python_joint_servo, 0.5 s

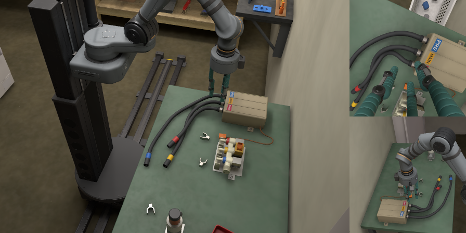R joints -14 28 24 109 -15 55 -4, 543 -42 130, 0 0 -100, 42 91 0, 43. Torso joints 791. Camera 599 -1027 1035, -16 66 -73, 97 24 2
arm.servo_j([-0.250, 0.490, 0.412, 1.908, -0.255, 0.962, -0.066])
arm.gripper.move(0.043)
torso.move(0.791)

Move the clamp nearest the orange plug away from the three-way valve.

arm.servo_j([-0.136, 0.602, 0.564, 1.925, -0.204, 0.759, 0.015])
arm.gripper.move(0.024)
